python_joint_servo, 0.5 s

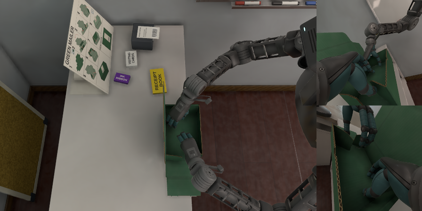R joints 40 24 -45 97 44 -71 2, 567 -37 797, 0 1 -100, 71 71 1, 40, tips 14 19 124, 21 74 125, 5 74 125, -12 75 121. L joints 24 31 -22 102 85 -63 -44, 533 92 851, 11 -46 -88, -33 82 -47, 60, tips 14 -9 124, 21 -84 125, 4 -84 125, -13 -84 122. Torso joints 247. Base. Camera 662 544 2147, 0 -44 -90, -100 0 0
right.servo_j([0.694, 0.412, -0.785, 1.694, 0.767, -1.243, 0.035])
right.gripper.move(0.040)
right.move_thumb(0.014, 0.019, 0.124)
right.move_index(0.021, 0.074, 0.125)
right.move_middle(0.005, 0.074, 0.125)
right.move_ring(-0.012, 0.075, 0.121)
left.servo_j([0.412, 0.545, -0.388, 1.777, 1.489, -1.100, -0.769])
left.gripper.move(0.060)
left.move_thumb(0.014, -0.009, 0.124)
left.move_index(0.021, -0.084, 0.125)
left.move_middle(0.004, -0.084, 0.125)
left.move_ring(-0.013, -0.084, 0.122)
torso.move(0.247)
base.move(0.000, 0.000, 0.000)

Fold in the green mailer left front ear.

right.servo_j([0.668, 0.427, -0.791, 1.698, 0.758, -1.227, 0.029])
right.gripper.move(0.050)
right.move_thumb(0.012, 0.010, 0.125)
right.move_index(0.021, 0.074, 0.124)
right.move_middle(0.004, 0.074, 0.125)
left.servo_j([0.473, 0.518, -0.470, 1.770, 1.505, -1.208, -0.737])
left.gripper.move(0.058)
left.move_thumb(0.014, -0.011, 0.125)
torso.move(0.246)
